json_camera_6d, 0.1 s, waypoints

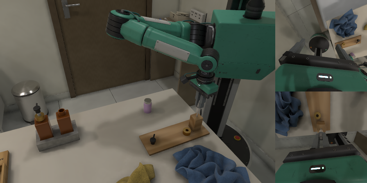R 261 52 910, 2 80 60, -46 -53 71, 11. L 497 6 601, 1 80 60, -99 -8 12, 110. Base. Camera 740, -1 -80 -60
{"right": {"position": [0.261, 0.052, 0.910], "rotation": [-0.889, 0.288, -0.355, -0.457, -0.531, 0.714], "gripper": 0.011}, "left": {"position": [0.497, 0.006, 0.601], "rotation": [-0.144, 0.592, -0.793, -0.990, -0.079, 0.121], "gripper": 0.110}, "base": [0.000, 0.000, 0.000]}

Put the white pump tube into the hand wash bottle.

{"right": {"position": [0.261, 0.029, 0.893], "rotation": [-0.890, 0.275, -0.364, -0.457, -0.531, 0.714], "gripper": 0.009}, "left": {"position": [0.496, 0.006, 0.601], "rotation": [-0.144, 0.592, -0.793, -0.990, -0.080, 0.120], "gripper": 0.110}, "base": [0.000, 0.000, 0.000]}
